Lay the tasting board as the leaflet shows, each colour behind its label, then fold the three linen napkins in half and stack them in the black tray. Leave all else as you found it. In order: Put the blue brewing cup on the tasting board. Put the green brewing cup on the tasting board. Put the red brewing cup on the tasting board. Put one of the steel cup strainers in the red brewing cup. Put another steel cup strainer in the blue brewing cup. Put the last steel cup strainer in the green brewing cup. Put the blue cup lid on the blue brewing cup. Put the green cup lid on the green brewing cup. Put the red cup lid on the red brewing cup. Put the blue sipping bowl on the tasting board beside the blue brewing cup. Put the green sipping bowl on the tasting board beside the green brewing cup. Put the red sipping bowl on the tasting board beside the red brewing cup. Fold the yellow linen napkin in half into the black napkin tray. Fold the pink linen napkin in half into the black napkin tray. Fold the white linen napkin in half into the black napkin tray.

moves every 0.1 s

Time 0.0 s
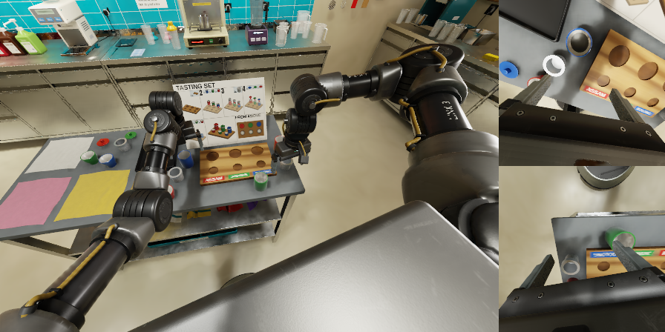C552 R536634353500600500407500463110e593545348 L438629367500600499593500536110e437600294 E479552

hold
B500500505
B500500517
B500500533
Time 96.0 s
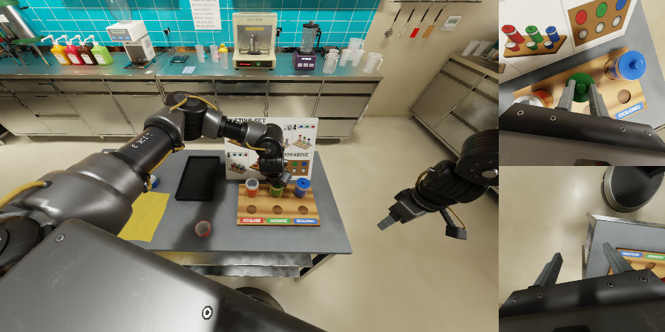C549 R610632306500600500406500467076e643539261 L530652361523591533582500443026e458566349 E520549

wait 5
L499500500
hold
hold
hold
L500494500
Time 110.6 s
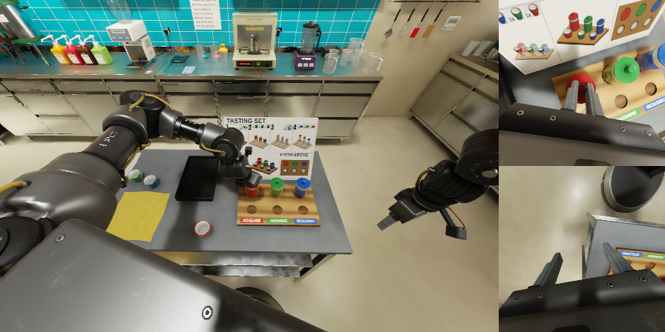C549 R610632306500600500406500467076e643539261 L503650361526587542585500447015e430566351 E520549

L500504500
L500503500
hold
hold
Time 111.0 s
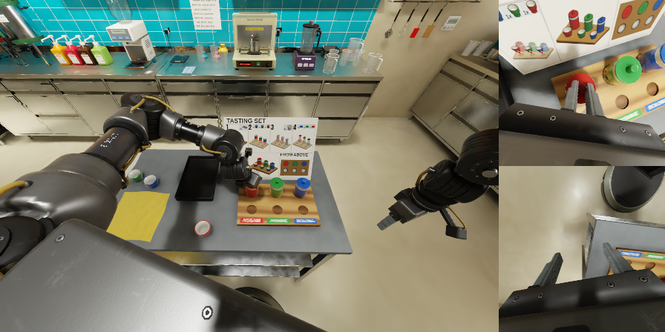C549 R610632306500600500406500467076e643539261 L503652361526587542585500447015e430567351 E520549

L500502500
L500503500
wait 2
L500502500
L500501500500501500521
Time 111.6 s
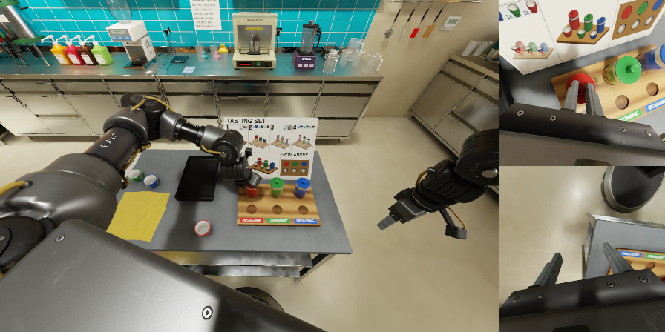C549 R610632306500600500406500467076e643539261 L503652361527587542585500447015e430567351 E520549

L500500500
hold
hold
hold
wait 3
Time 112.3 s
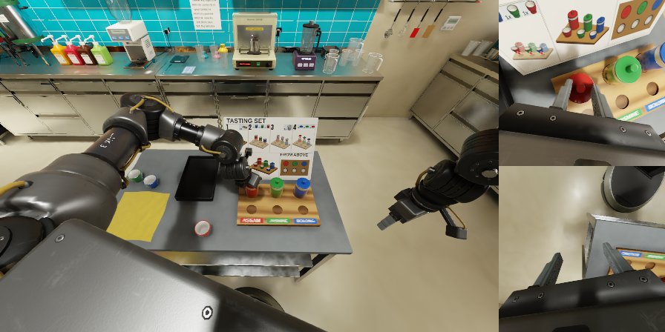C549 R610632306500600500406500467076e643539261 L503652361527587542584500446036e430567350 E520549

L500493500
L499486500
L497481500500499500500
L493480500499499500504
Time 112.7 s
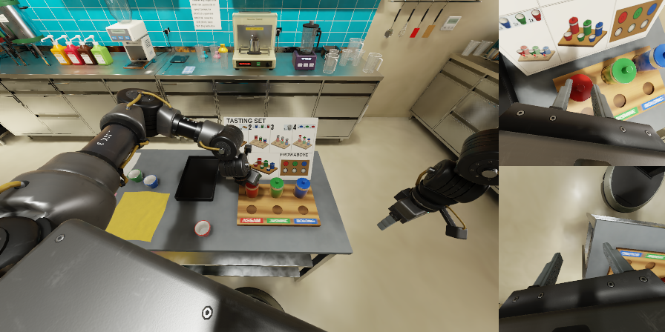C549 R610632306500600500406500467076e643539261 L503648361527587542584500446036e429563351 E520549

L480487503497496501500
L466495505496492502508e478488497
L456500506496489502500e471492495
L451503506495489502505e465495491
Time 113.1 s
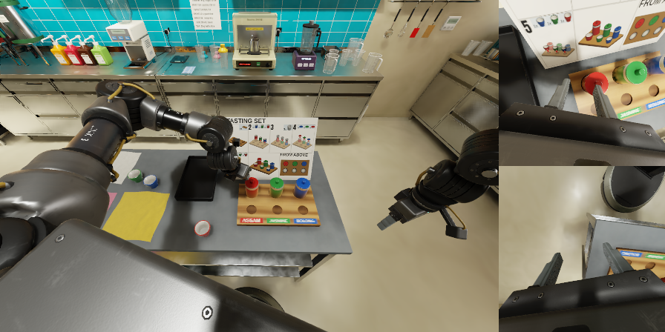C549 R610632306500600500406500467076e643539261 L489643363521589540590499456045e419558350 E520549

L450504506495489502500e462496490
L449504506495489503505
L449504505494489503500
L450503506495488502503
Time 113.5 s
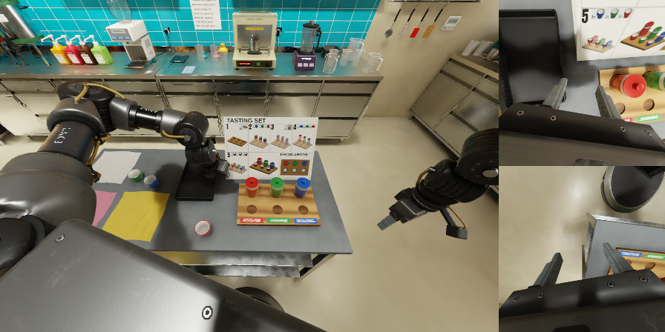C549 R610632306500600500406500467076e643539261 L467645365511593536596499472055e403557344 E520549

L451504506495489501500
L450505505496490501504e464498480
L449504505496489501500e467497479
L450504505496489500504e468499477
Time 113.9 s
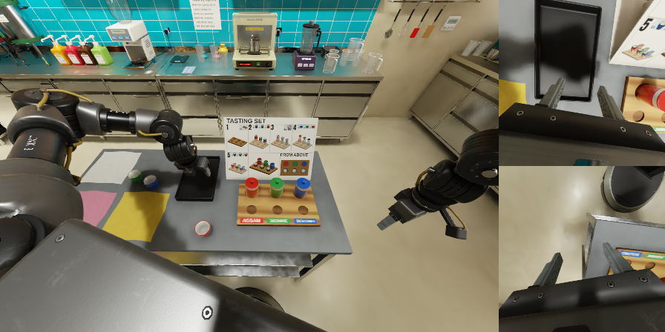C549 R610632306500600500406500467076e643540261 L445647368504595531599499488062e387557335 E520549

L451504506496490500500e468499477
L452504505497490500503e472500477
L451504505497490500500e476498478
L451505505496490500504e477498479
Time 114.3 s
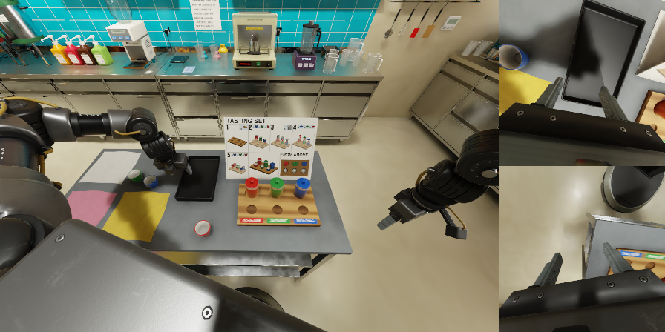C549 R610632306500600500406500467076e643539261 L423649370500597525600499504069e374556325 E520549

L451504505496490500500
L450504505496490500503
L451504505497490500500
L453504505497490500503
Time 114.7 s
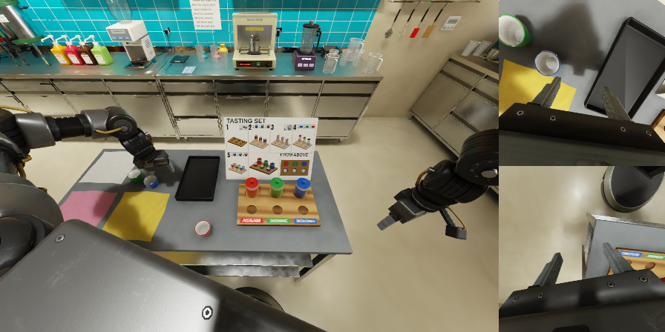C549 R610632306500600500406500467076e643540261 L404650372498598520598499517076e367557317 E520549

L457504504497491500500
L463504504497492500500
L471505503498493500500
L480506502499495501500
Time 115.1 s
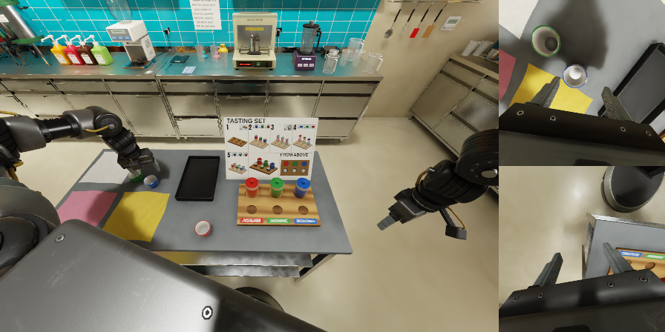C549 R610632306500600500406500467076e643540261 L385653374496599515595499531079e364557314 E520549

L490508501499498501500
L497508500
L501505500
hold
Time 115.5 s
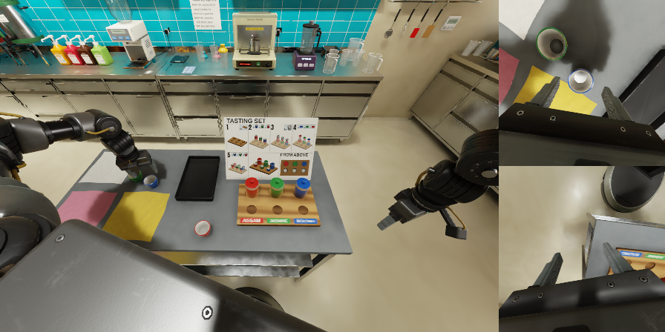C549 R610632306500600500406500467076e643540261 L382656374495599514594500533079e365558314 E520549

hold
hold
L500505500
L500511500
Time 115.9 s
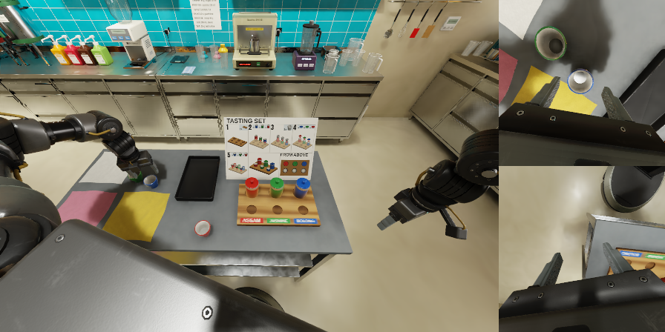C549 R610632306500600500406500467076e643540261 L382657374495599514594500533079e365559315 E520549

L500517500
L500520499
L500520500e505503505
L500518500
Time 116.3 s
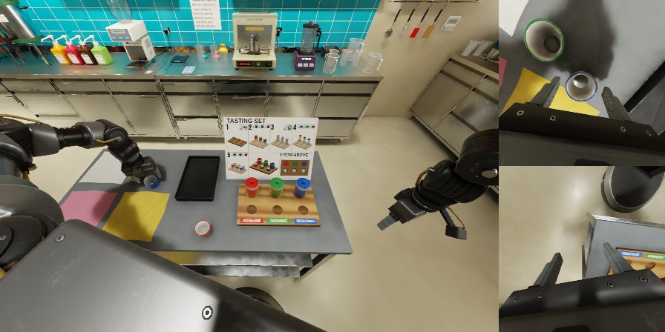C549 R610632306500600500406500467076e643539261 L382666374495599514594500533079e367561317 E520549

L500514500
L500511499
L500505500
hold
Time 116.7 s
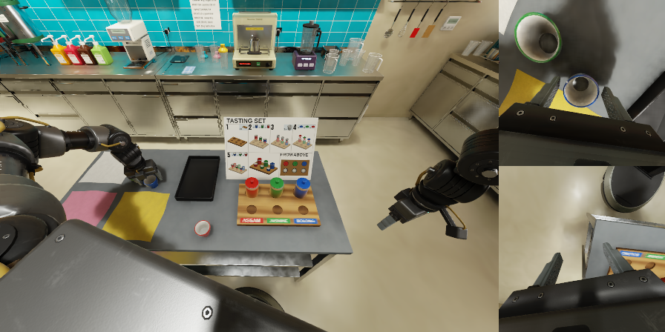C549 R610632306500600500406500467076e643539261 L382670374495599514594500533079e369563319 E520549

hold
L500500499500500500497
hold
hold
L500500500500500500497
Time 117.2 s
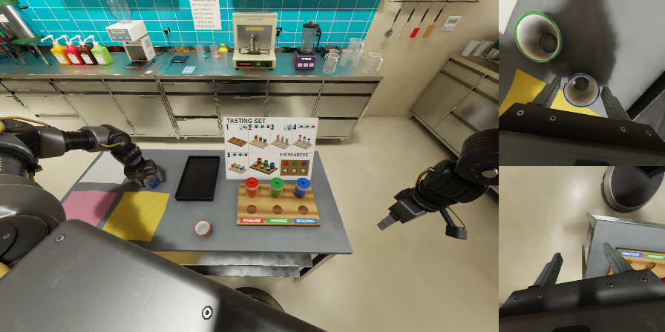C549 R610632306500600500406500467076e643539261 L382670374495599514594500533073e369563318 E520549

hold
L500499500500500500497
hold
L500500500500500500497
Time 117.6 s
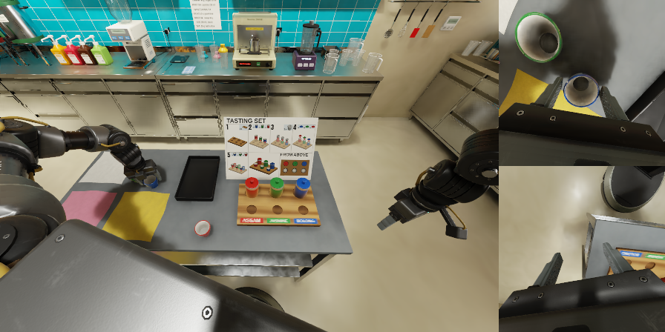C549 R610632306500600500406500467076e643539261 L382670374495599514594500533067e369563318 E520549

hold
L500500500500500500497
hold
L500499500500500500497
